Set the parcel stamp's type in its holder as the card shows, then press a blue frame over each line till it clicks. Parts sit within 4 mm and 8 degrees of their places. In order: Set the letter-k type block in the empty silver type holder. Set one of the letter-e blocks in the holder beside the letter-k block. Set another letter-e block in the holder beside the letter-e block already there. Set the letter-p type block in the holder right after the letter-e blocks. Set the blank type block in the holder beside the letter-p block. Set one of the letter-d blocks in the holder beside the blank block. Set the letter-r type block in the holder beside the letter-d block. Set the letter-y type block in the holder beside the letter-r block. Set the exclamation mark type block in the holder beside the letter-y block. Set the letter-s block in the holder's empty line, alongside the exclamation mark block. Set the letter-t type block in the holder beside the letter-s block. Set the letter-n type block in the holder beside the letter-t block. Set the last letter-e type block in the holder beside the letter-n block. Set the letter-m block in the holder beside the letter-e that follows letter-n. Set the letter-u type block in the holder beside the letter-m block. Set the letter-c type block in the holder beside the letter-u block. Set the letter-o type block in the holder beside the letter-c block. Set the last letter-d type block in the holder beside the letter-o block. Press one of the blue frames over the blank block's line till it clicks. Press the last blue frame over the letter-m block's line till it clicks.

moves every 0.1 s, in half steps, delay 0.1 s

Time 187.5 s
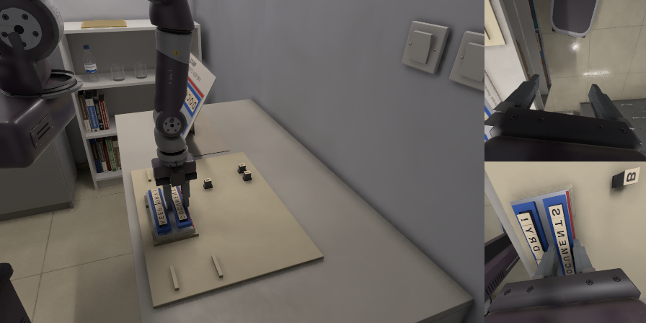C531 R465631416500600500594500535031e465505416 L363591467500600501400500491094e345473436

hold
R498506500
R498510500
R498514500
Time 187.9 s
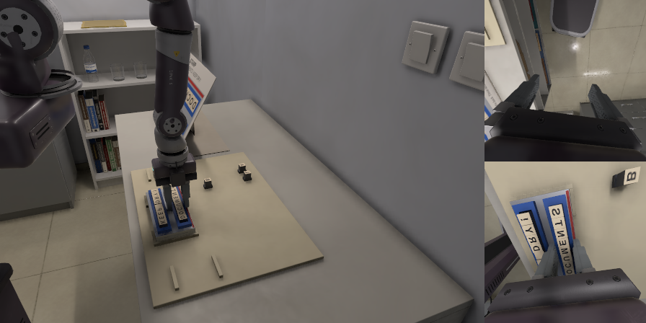C531 R465632416500600500594500535031e465505416 L363591467500600501400500491094e345473436

R498518500
R498520498
R498522498
hold
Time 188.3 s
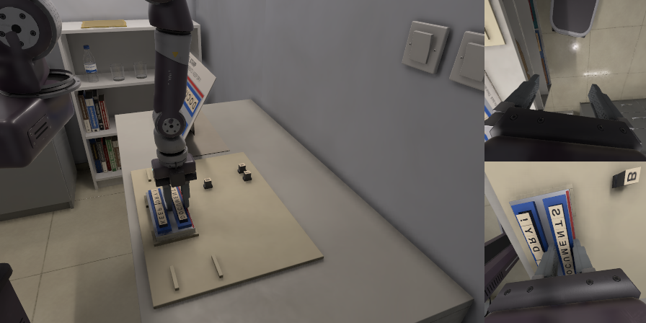C531 R465632416501600500594499535031e465505417 L362591467501600501400501491094e345473436

hold
R498512500
R498504500500500500510
R498502498500500500504
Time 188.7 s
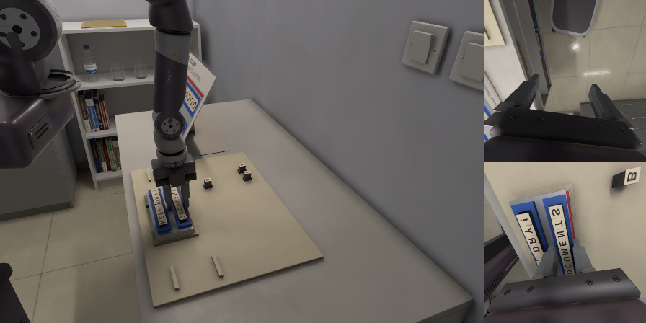C531 R465632416501600500594499535032e464505417 L363591467500600501400500491094e345473436

hold
R496498499
R496496499
R498488498
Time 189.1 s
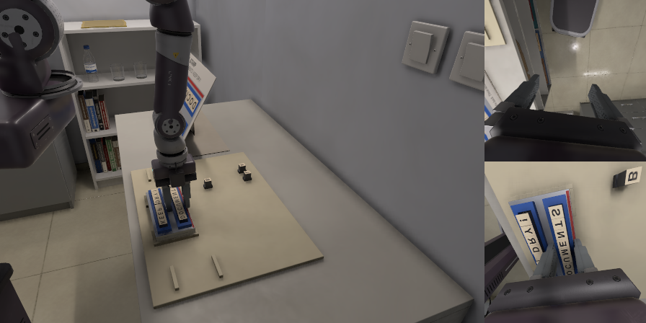C531 R464632416501600500594499535035e465505417 L363591467500600501400500491094e345473436

R498476498
R498456500
R498436500
R494422501500502500500
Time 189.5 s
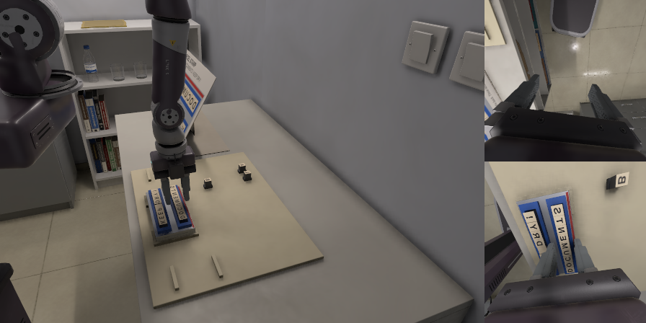C531 R464625416501600500594499535035e463500416 L363591467500600501400500491094e345473436

R487418504500506500540
R479430507500504502540
R473448508500500502540
R473470506498498502519
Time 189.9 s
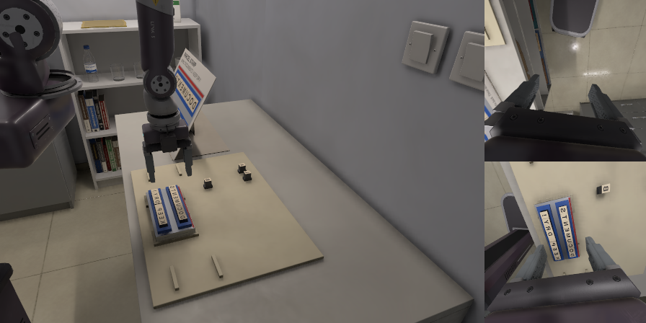C531 R461609418501600500594499533089e455484415 L363591467500600501400500491094e345473436

R479488505500496502500
R487496504500496502500
hold
hold
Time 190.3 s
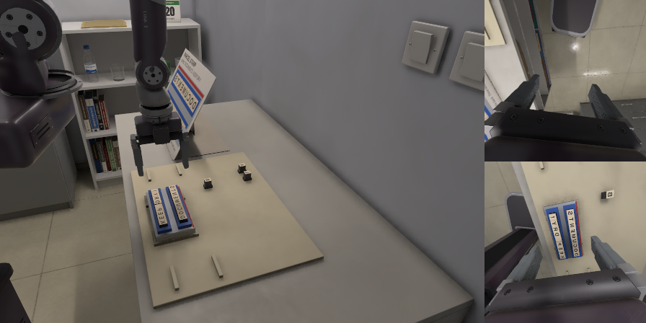C531 R457606419501600499594500535094e452480417 L363591467500600501400500491094e345473436

hold
hold
hold
hold
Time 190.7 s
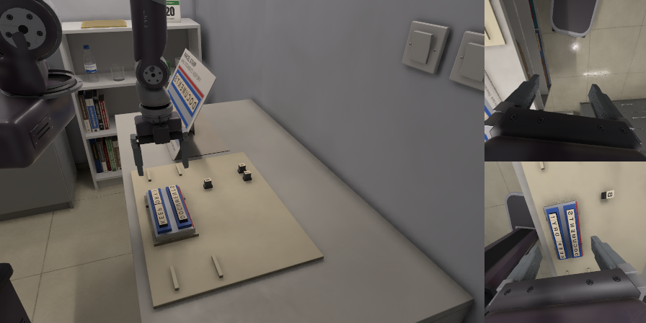C531 R457606419500600499594500535094e453480417 L363591467500600501400500491094e345473436

hold
hold
hold
hold
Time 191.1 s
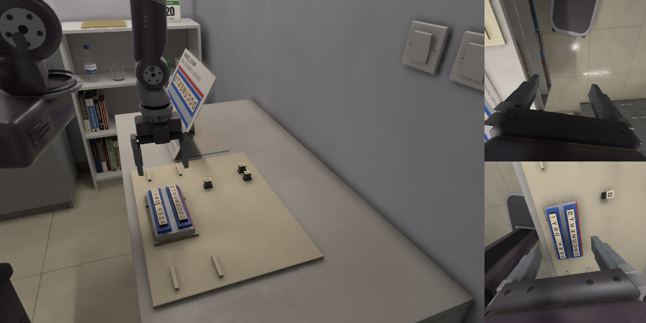C531 R457606419500600499594500535094e453480417 L363591467500600501400500491094e345473436

done
